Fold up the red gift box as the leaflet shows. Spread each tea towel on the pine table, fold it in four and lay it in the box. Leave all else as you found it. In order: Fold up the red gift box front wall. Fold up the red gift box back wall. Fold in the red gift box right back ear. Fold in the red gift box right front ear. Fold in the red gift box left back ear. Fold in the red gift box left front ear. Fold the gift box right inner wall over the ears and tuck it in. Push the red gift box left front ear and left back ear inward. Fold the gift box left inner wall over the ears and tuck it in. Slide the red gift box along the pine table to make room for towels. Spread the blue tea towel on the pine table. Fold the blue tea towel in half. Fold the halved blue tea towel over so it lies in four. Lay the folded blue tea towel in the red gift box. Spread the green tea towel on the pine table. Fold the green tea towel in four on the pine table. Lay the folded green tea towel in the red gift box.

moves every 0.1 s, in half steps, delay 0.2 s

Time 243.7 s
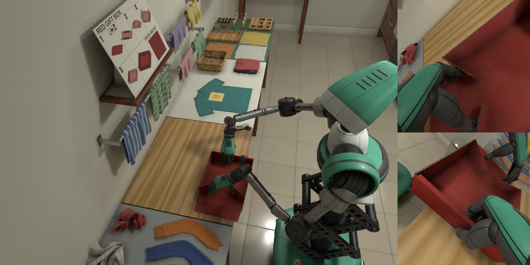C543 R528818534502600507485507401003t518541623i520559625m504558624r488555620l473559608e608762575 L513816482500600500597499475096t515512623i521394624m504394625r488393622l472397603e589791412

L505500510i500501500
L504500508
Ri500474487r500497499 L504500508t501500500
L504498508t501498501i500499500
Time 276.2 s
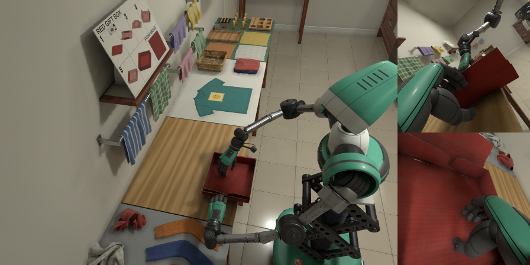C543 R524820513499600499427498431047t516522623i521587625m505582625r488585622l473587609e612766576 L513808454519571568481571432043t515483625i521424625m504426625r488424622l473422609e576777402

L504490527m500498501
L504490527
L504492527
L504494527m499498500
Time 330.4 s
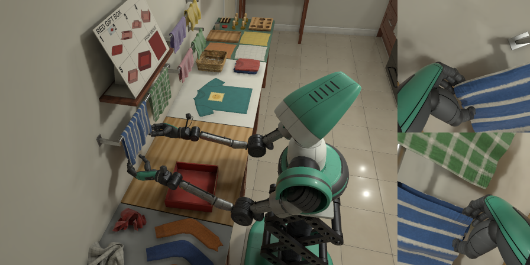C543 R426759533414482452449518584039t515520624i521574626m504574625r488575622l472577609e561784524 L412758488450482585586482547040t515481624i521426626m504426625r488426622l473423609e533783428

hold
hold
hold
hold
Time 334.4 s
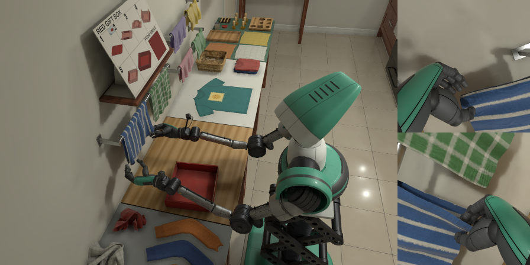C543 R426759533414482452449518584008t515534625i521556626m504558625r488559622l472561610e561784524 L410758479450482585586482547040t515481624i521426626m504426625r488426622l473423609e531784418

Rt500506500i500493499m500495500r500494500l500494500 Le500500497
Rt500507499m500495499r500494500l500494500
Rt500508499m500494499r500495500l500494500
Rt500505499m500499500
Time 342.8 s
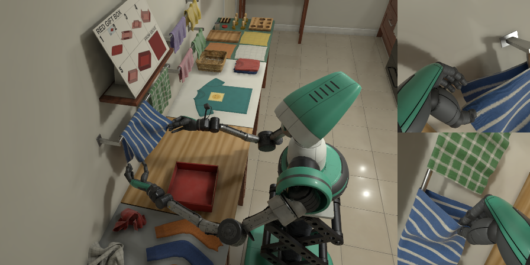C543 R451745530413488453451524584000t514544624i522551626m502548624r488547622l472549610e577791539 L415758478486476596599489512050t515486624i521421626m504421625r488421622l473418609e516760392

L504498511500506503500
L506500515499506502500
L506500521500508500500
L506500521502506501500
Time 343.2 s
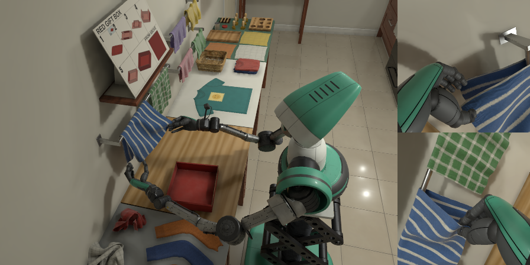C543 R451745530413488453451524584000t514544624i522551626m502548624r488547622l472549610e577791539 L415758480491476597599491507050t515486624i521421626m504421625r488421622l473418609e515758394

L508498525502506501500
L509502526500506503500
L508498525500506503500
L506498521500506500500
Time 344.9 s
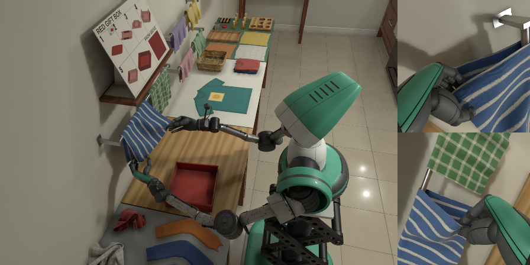C543 R451745530413488453451524584000t514545624i522551626m502548624r488547622l472549610e577791539 L419758489495476597600492503037t515480624i521428626m504428625r488428622l473424609e515758398

Lt500497500i500506500m500505500r500506500l499504500
Lt500497500i500506500m500505500r500506500l500504500
Lt500496500i500506500m500505500r500506500l500505500
Lt500496500i500506500m500505500r500506500l500505500
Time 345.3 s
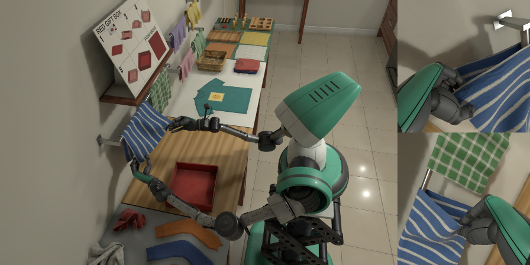C543 R451745530413488453451524584000t514545624i522551626m502548624r488547622l472549610e577791539 L419758489494475597600492504027t515477624i521436626m504434625r488436622l472428609e515759397

Lt500496500i500506500m500505500r500506500l500505500
Lt499496500i500506500m500505500r500506500l500506500
Lt499496500i500506500m500505500r500506500l500506500
Lt500496500i500507500m500505500r500506500l500506500
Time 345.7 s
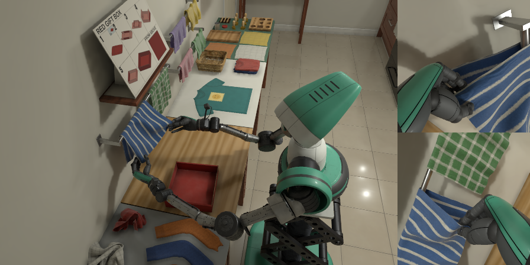C543 R451745530413488453451524584000t514545624i522551626m502548624r488547622l472549610e577791539 L419758489494475597600492504016t515472624i521443626m504440625r488443622l472435609e515759397

Lt500495500i500507499m500505500r500506499l500506500
Lt500495500i500507498m500505500r500506499l500506500
Lt500495500m500505500l500506500
Lt500495500m500505500l500506500
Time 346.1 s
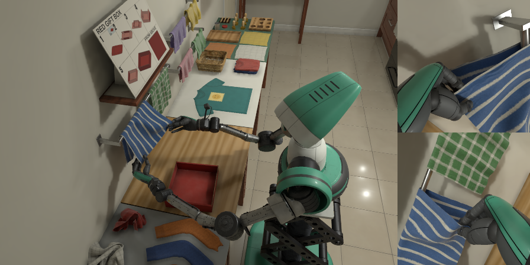C543 R451745530413488453451524584000t514545624i522551626m502548624r488547622l472549610e577791539 L419758489494475597600492504003t515467624i521451625m504446625r488450621l472442610e515759397

Lt500494500m500505500l500506500
Lt500494500m500504500l500505500
Lt500493499
Lt501491499
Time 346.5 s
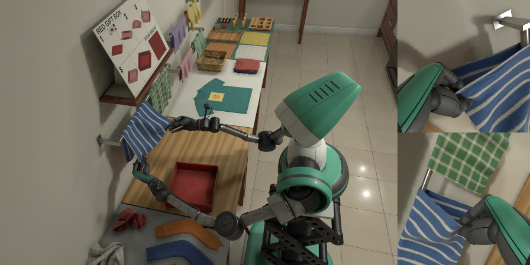C543 R451745530413488453451524584000t514545624i522551626m502548624r488547622l472549610e577791539 L419758489494475597600492504000t514464625i521451625m504451626r488453621l472449610e515759397

Lt501491497i499502499m500503498
Lt503475490i498511495m501508496
Lt506461479i497521490m501512493
Lt507455473i498525487m501514492
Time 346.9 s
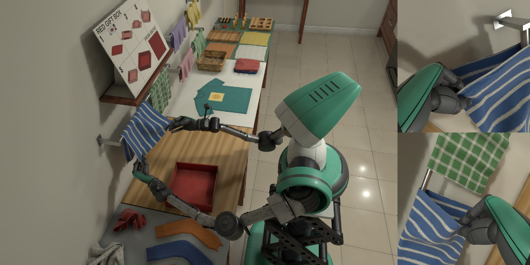C543 R451745530413488453451524584000t514545624i522551626m502548624r488547622l472549610e577791539 L419758489494475597600492504000t514462625i521449625m504452626r488453621l472451610e515759397

hold
hold
hold
hold
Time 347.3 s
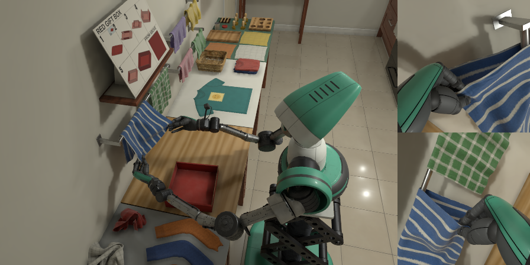C543 R451745530413488453451524584000t514545624i522551626m502548624r488547622l472549610e577791539 L419758489494475597600492504000t514459624i521450625m504452626r488453621l472451610e515759397

hold
L507496498500496500500
L514494496498492499500
R503498500 L522492495498488496500
R504496498 L526486491498486496500
R504494498 L529484488500484497500
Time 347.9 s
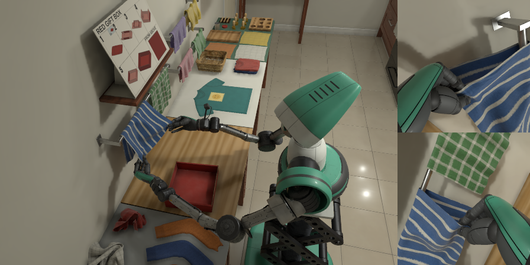C543 R451745530413488453451524584000t514545624i522551626m502548624r488547622l472549610e577791539 L421756488489476596599490509000t514459624i521450625m504452626r488453621l472451610e518764394

R505494497 L530480489500482497500
R505494497 L530480489500482494500
R507492498 L532478487500482494500
R507490498 L532478487498482496500
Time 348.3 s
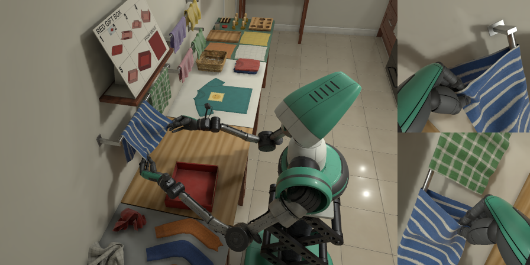C543 R452744530413488453451524584000t514545624i522551626m502548624r488547622l472549610e577791539 L427753486477478595597487521000t514459624i521450625m504452626r488453621l472451610e528779397

R508490496 L533478489498482496500
R510490495 L532474490500484494500
R511488496 L533472491501486493500e528524526
R511484496 L533468491499488492500e516512509
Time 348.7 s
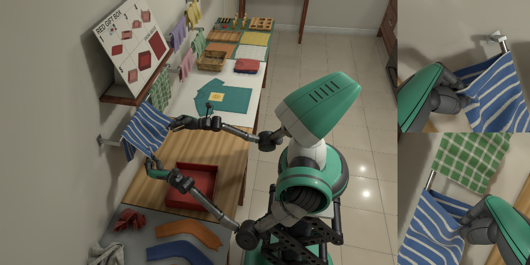C543 R454742529413488453451524584000t514545624i522551626m502548624r488547622l472549610e577791539 L433748483464481591593484533000t514459624i521450625m504453626r488453621l472451610e538790405

R512482495 L535466490498490493500e512508505
R515478494 L535464490498490493500e506504500
R516478493 L536464491498490493500e497498495
R518474494 L533460491498490493500e494496500
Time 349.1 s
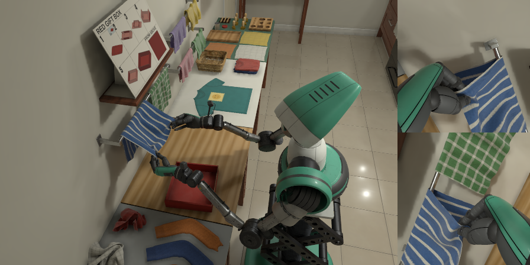C543 R457739528413488453451524584000t514545624i522551626m502548624r488547622l472549610e577791540 L440742480456484588589479541000t514459624i521450625m504453626r488453621l472451610e540792406

R518472494 L533458491498490493500e497496510
R518470494 L533458491500492494500e495496512
R521468494 L532456493500496497500e492496509
R524464494 L529454493e488494505
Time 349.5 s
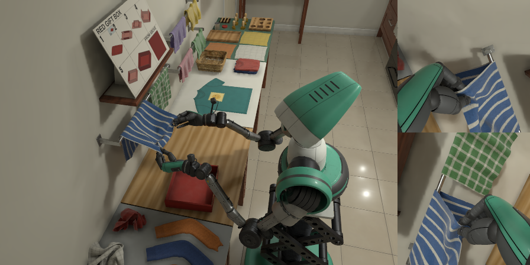C543 R460733527413488453451524584000t514545624i522551626m502548624r488547622l472549610e576791540 L447733478449487585585476547000t514459624i521450625m504453626r488453621l472451610e540791407

R525456492 L528452492
R525450492 L528448492e479484498
R528448492 L529446493e474478494
R531444492 L529444493e473476498
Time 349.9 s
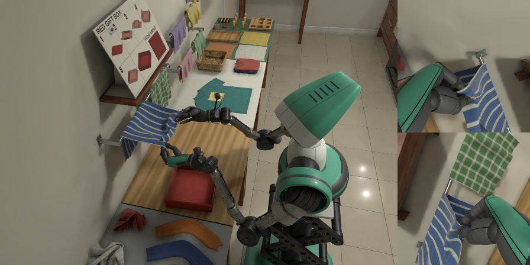C543 R465725526413488453452524584000t514545624i522551626m502548624r488547622l472549610e574789541 L453724477448488585584475548000t514459624i521450625m504453626r488453621l472451610e536789408

R532442490 L528444492
R532440490e469474508 L528444492e471472504
R529438490e467470509 L528440492e466466500
R529438490e466468506 L528440492e466466506
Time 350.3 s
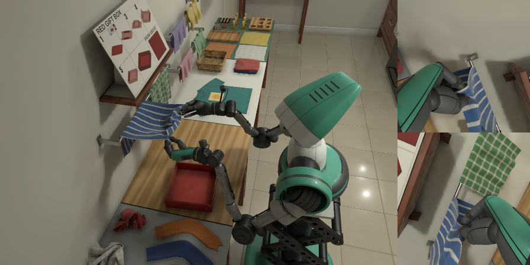C543 R472713524413488453451524584000t514545624i522551626m502548624r488547622l472549610e569785542 L459712475448488585584475548000t514459624i521450625m504453626r488453621l472451610e531784408

R531438492e465466502 L528442492e470466514
R531440492e465464502 L528442492e472466518
R529442493e470458514 L528442492e473464519
R526442493e473456517 L526442493500500503500e475462518
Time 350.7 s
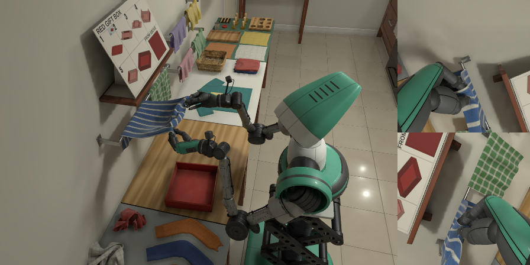C543 R478700522413488453451524584000t514545624i522551626m502548624r488547622l472549610e562778543 L465700473448488585584476548000t514459624i521450625m504453626r488453621l472451610e524777410

R526442493500500503500e473458514 L526442493e472458505
R528442492502500504500e476456516 L528442492502500504500e470454501
R528444492502500504500e477456515 L528442492e471450494
R528442492502500504500e475454505 L526442493502500504500e474450499
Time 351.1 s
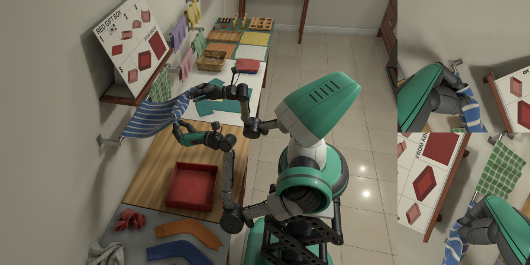C543 R484688520413487453451523584000t514545624i522551626m502548624r488547622l472549610e556769546 L471688472449487585585477548000t514459624i521450625m504453626r488453621l472451610e518768412

R528442492e473454498 L526440493e478452508
R525442492500500503500e474452497 L528440492500500503500
R525440492500500506500e477448499 L528440492502500504500
R526440493e486440517 L526440493502500504500e484448507
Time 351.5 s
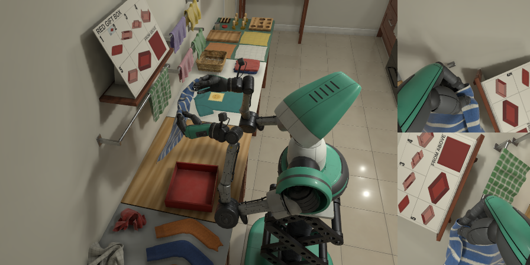C543 R490676519413485453450521584000t514545624i522551626m502548624r488547622l472549610e551759546 L476675470449485585585479548000t514459624i521450625m504453626r488453621l472451610e513757413

R526440493500500503500e491438524 L525440492502500504500e482438490
R525444495500502503500e490444512 L525444492e485442487
R521452494502500504500 L521454494500500503500
R515462494 L515462494
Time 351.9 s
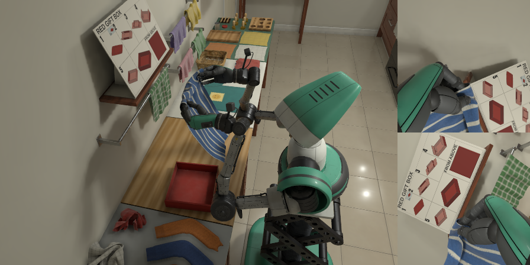C543 R495663518413483453450520584000t514545624i522551626m502548624r488547622l472549610e548746549 L482663469449483584586480548000t514459624i521450625m504453626r488453621l472451610e510745413

R510474498 L511472496
R506486500 L506484500
R503494500
hold
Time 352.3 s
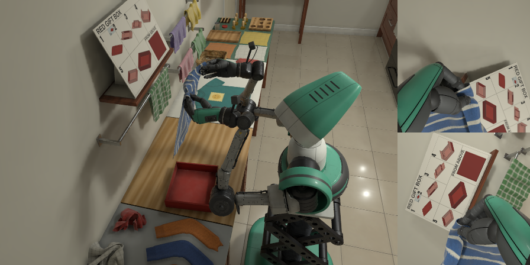C543 R497658517414482452449518584000t514545624i522551626m502548624r488547622l472549610e546741548 L484657468449482584586481548000t514459624i521450625m504453626r488453621l472451610e509740414

hold
hold
hold
hold
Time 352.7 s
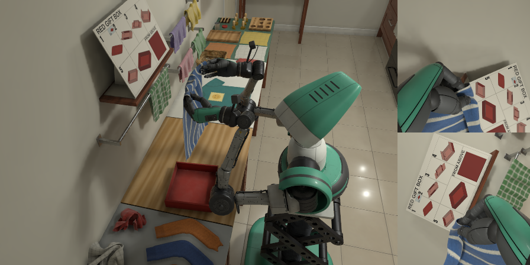C543 R497657517414482452449518584000t514545624i522551626m502548624r488547622l472549610e546741548 L484657468449482584586481548000t514459624i521450625m504453626r488453621l472451610e509739414

hold
hold
hold
hold
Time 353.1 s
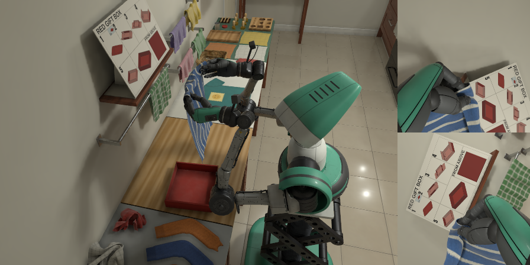C543 R497657517414482452449518584000t514545624i522551626m502548624r488547622l472549610e546741548 L484657468449482584586481548000t514459624i521450625m504453626r488453621l472451610e509740414

hold
hold
hold
hold
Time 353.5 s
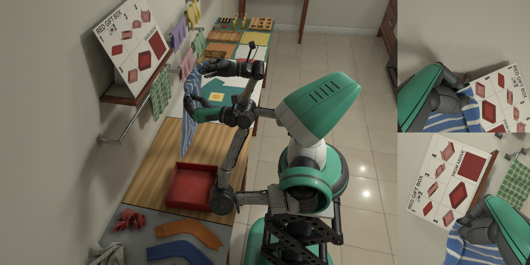C543 R497657517414482452449518584000t514545624i522551626m502548624r488547622l472549610e546741548 L484657468449482584586481548000t514459624i521450625m504453626r488453621l472451610e509740414

B500497500
B500491500
B500481500
B501472500
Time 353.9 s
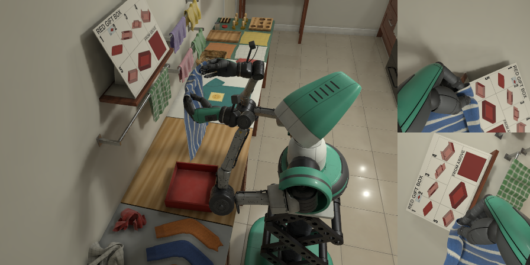C543 R497657517414483452449518584000t514545624i522551626m502548624r488547622l472549610e547741550 L484657469449482584586481548000t514459624i521450625m504453626r488453621l472451610e509740416

R505500512 L505498512499500502500 B501463501
R504500511499500502500 B501455501
B501449501
B501444501
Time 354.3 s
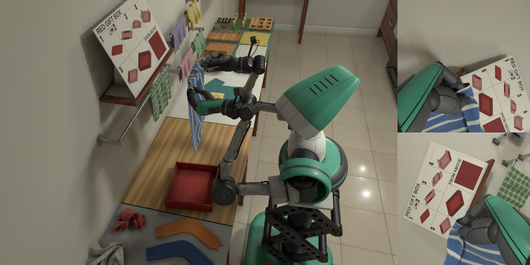C543 R501657532414482452449518584000t514545624i522551626m502548624r488547622l472549610e550741564 L488657483449482584586482548000t514459624i521450625m504453626r488453621l472451610e513740430

B500441501
B501439501
B501438501
B501439501
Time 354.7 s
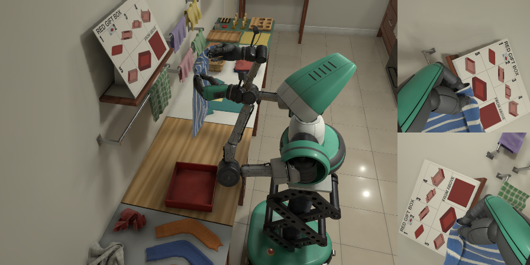C543 R508657556414482452449518584000t514545624i522551626m502548624r488547622l472549610e556741587 L494657507449482584586482548000t514459624i521450625m504453626r488453621l472451610e519740453

B501443501
B501448501
B500454501
B500461500
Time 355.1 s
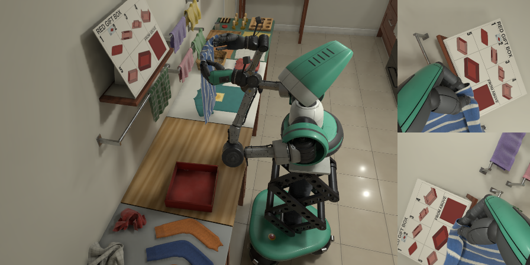C543 R513657580414482452449518584000t514545624i522551626m502548624r488547622l472549610e562741611 L500657531449482584586482548000t514459624i521450625m504453626r488453621l472451610e525740477

B501469500
B501478500
B500488500
hold
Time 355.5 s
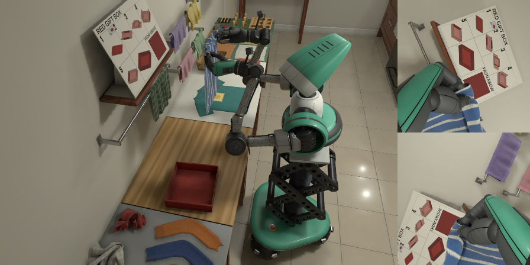C543 R517657593414482452449518584000t514545624i522551626m502548624r488547622l472549610e565741624 L504657544449482584586482548000t514459624i521450625m504453626r488453621l472451610e529740490

hold
hold
hold
hold
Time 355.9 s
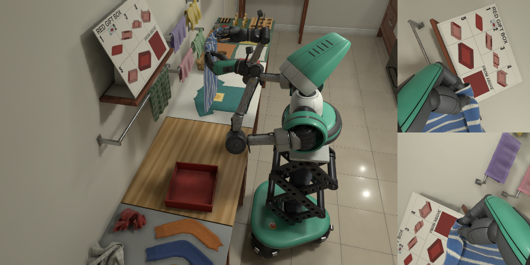C543 R517657592414482451449518584000t514545624i522551626m502548624r488547622l472549610e565741625 L504657543449482584586482548000t514459624i521450625m504453626r488453621l472451610e529740491

hold
hold
hold
hold
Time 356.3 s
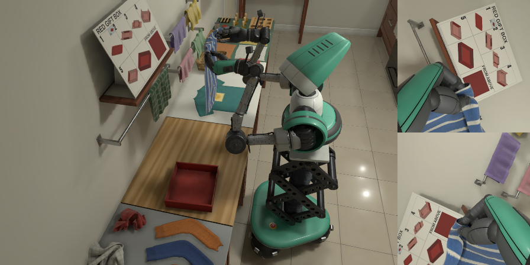C543 R517657593414482452449518584000t514545624i522551626m502548624r488547622l472549610e565741625 L504657545449482584586482548000t514459624i521450625m504453626r488453621l472451610e529740491

hold
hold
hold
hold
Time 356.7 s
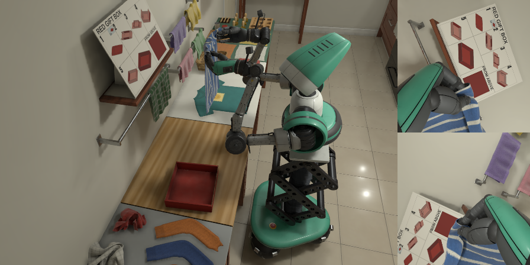C543 R517657593414482452449518584000t514545624i522551626m502548624r488547622l472549610e565741625 L504657544449482584586482548000t514459624i521450625m504453626r488453621l472451610e529740491

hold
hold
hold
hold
